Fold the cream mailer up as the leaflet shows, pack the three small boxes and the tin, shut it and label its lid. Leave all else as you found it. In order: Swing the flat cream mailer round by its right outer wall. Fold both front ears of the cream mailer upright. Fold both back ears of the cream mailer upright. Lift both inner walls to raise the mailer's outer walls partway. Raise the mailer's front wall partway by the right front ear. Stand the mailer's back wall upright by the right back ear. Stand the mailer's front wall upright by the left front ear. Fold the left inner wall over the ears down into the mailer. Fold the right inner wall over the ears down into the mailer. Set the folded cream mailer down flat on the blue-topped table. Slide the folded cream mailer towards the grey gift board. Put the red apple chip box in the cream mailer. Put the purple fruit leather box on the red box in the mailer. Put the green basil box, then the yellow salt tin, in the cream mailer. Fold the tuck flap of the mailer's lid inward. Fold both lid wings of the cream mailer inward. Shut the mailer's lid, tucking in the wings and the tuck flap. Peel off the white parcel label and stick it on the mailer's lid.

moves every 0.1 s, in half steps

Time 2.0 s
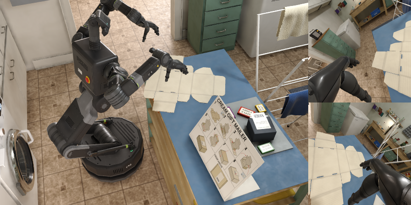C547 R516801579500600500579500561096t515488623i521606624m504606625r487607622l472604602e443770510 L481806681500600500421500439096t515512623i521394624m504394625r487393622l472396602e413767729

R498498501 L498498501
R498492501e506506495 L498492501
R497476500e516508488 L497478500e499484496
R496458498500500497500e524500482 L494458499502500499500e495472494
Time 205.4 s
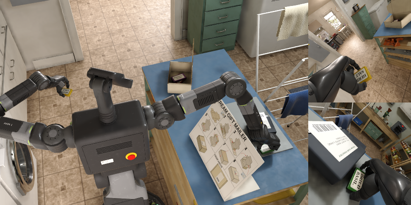C547 R634850487498600500595502531055t515499625i515594626m506543574r490540566l479539559e572737491 L368794545507599508474510404024t516479624i516424625m506455563r490457556l478458551e309749457

Rt500503500i500497500
Rt500503500i500497500
Rt500503500i500497500
Rt500503500i500497500
Rt500502500
Rt500511500i500490500m500500498r500500498l500500498
Rt501519500i501481500m500500497r500500497
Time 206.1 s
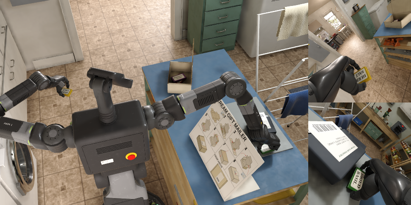C547 R634850487498600500595502531048t515503625i515590626m506544574r490540566l479539559e572737491 L368794545507599508474510404024t514479624i516424625m506455563r490457556l478458551e309749457

Rt501522499i501479499m500500497l501500497
R497494500t501523499i501477499m500500497r500500497 Lt503479495
R497486500m500500497r500500497l501501498
R497472502m500500497r500500497l500500498
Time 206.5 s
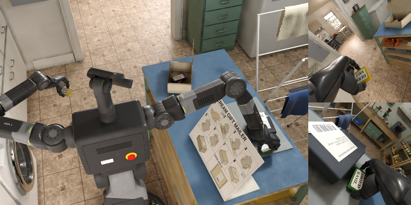C547 R634850487498600499595502531046t515505625i515588626m506544570r490540563l479539556e572736491 L368794545507599508474510404024t515479624i516424625m506455563r490457556l478458551e309749457

R497448502m500500497r500500497l500500498
R497424500m500500497r500500497l500500498
R497404500
R497396502m500500497r500501497l500501498
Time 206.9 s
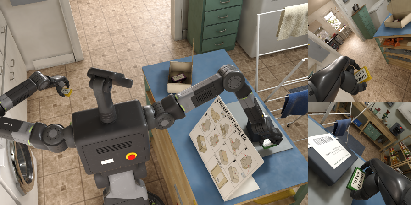C547 R633836487498600500595502531046t515505625i515588626m506544566r490540559l479540553e568725490 L368794545507599508474510404024t515479624i516425625m506455563r490457556l478458551e309749457

R498396501
R497406500
R497440500m500501498r499501499l500501499
R496476501
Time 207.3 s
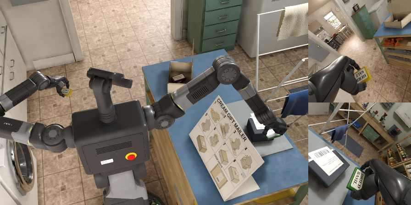C547 R634819487499600500595501531046t515505625i515588626m506544564r490541557l479541552e562711487 L368794545507599508474510404024t515479624i516425625m506455563r490457556l478458551e309748457

hold
Rr500502499
hold
hold
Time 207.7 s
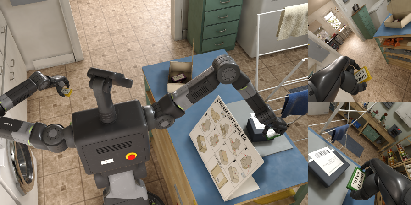C547 R633818487498600500595502531047t515505625i515588626m506545562r490543556l478541551e561711487 L368794545507599508474510404024t515479624i516425625m506455563r490457556l478458551e309748457

hold
R497498502
R496498508
R495500516500498500500e501498492
R493502523e501496479
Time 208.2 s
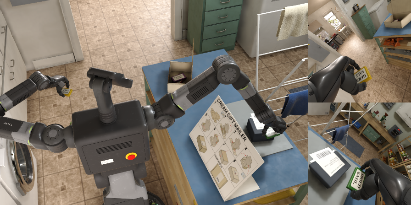C547 R633818489498600499595502532047t515505625i515588626m506545562r490543556l478541551e562711486 L368794545507599508474510404024t515479624i516425625m506455563r490457556l478458551e309748457

R492502529500496500500e502494470
R490500536500494500500e503494465
R487494543500494500500e503492458
R487490548500494500500e504494449
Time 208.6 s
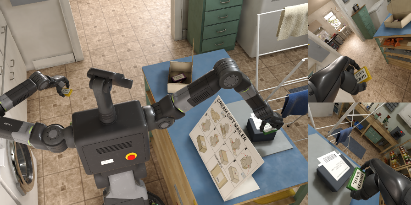C547 R631819497498600500594502535047t515505625i515588626m506545562r490543556l478541551e562710479 L368794545507599508474510404024t515479624i516425625m506455563r490457556l478458551e309749457

R485486552500492500500e505496444
R486480554499492498500e507502437
R486470551500492497500e506506432
R485464549502492499500e505512428
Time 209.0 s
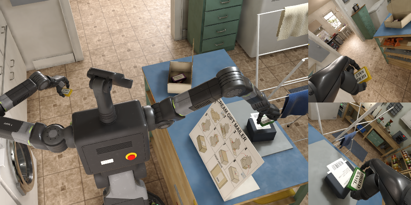C547 R629814507499600499592501540047t515505625i515588626m506545562r490543556l478541551e563710466 L368794545507599508474509404024t515479624i516425625m506455563r490457556l478458551e309749457

R487454545500492497500t500522498e506518425
R486448538500492497500e507526424
R488442530500494497500e507532424
R490438520500496497500e507538427
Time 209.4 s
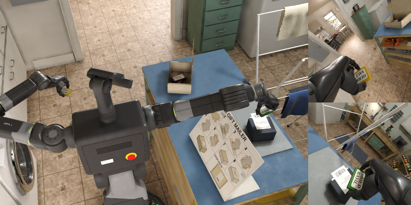C547 R627804514501600500590500544046t514505624i515588626m506545562r490543556l478541551e564715451 L368794545507599508474510404024t515479624i516425625m506455563r490457556l478458551e309749457

R493438510500496497500e505544431
R494438499e503548435
R493440490e502552440
R493444485e501552446
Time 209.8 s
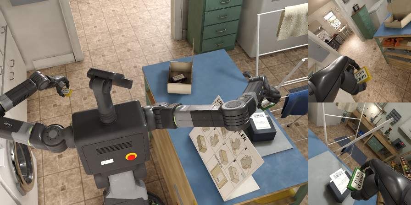C547 R626792513502600500589499546046t514505624i515588626m506545562r490543556l478541551e565724437 L368794545507599508474510404024t515479624i516425625m506455563r490457556l478458551e309749457

R496450478e502554453
R495458474e500550460
R494464472e499548466
R495468474498502501500e499542473
